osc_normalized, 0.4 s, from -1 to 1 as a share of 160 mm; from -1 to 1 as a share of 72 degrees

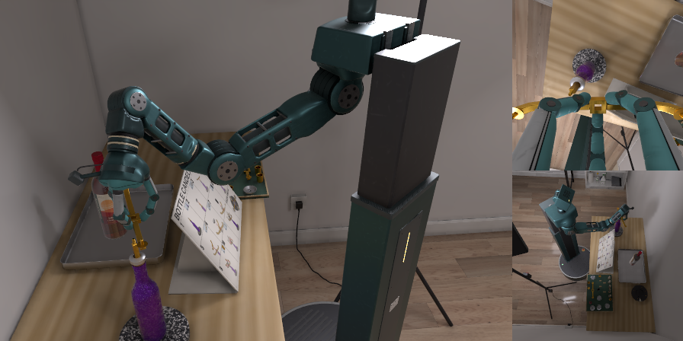R 206 539 340, -1 3 -100, 61 -79 -3, 26, tips 0 -21 152, 19 11 152, -18 10 152. Base. Camera -511 856 901, 61 -59 -52, -70 -71 -2

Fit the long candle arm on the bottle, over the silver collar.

[-0.238, 0.135, 0.038, -0.027, -0.019, 0.117, 0.85, 0.000, 0.000, 0.000, 0.000, 0.000, 0.000, 0.000, 0.000, 0.000, 0.000, 0.000, 0.000]
